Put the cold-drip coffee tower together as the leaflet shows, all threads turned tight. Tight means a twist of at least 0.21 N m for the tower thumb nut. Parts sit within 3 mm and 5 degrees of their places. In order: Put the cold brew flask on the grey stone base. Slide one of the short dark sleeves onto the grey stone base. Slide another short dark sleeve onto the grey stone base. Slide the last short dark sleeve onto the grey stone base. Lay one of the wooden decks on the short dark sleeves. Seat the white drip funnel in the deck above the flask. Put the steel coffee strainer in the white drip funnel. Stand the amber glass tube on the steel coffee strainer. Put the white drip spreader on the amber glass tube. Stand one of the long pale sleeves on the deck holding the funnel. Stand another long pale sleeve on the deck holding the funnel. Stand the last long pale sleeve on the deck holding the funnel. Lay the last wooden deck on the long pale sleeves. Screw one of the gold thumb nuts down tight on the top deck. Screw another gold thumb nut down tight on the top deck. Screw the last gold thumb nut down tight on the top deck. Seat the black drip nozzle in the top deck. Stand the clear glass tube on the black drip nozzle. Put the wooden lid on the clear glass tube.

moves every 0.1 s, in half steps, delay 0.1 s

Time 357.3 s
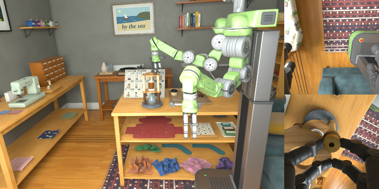C518 R520591689500600500526500403020t518483645i518519645m482505641r482495641e581557655 L545614473499600500515500599126t518574647i518426647m482426647r482574647e597581518

R500508518500624500500
R504508517500624500500
R508508512500622500500
R510508509500622500500
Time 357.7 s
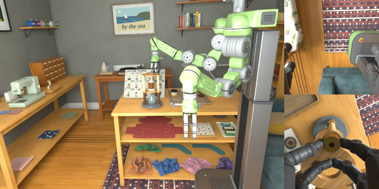C518 R521591693500600500444500417020t518482645i518519645m482505641r482495641e581557657 L545614473499600500515500599126t518574647i518426647m482426647r482574647e597581518

R512508508500622500500t500529485i500458474m500474483r500526483
R514508505500624500500
R514508499500624500500
R515508495500624500500
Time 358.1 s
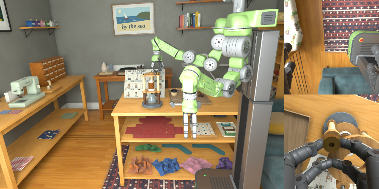C518 R524591695500600500401500488020t518482645i518519645m482505641r482495641e583558657 L545614473499600500515500599126t518574647i518426647m482426647r482574647e597581518

R514508491500622500500
R511508488499622499500
R509508484499624499500
R505508483499622499500
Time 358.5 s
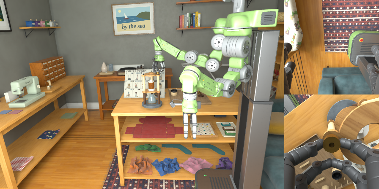C518 R528591693499600500426499567020t518482645i518519645m482505641r482495641e587558656 L545614473499600500515500599126t518574647i518426647m482426647r482574647e597581518

R500508482501614499500
R498508487500576497500
hold
hold
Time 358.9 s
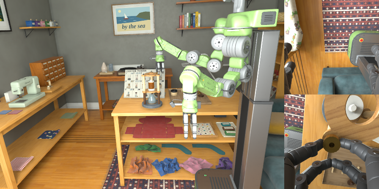C518 R529591690500600500490500599020t518483645i518519645m482505641r482495641e589558654 L545614473499600500515500599126t518574647i518426647m482426647r482574647e597581518

R496508499500502500500
hold
hold
R496502499500500500500
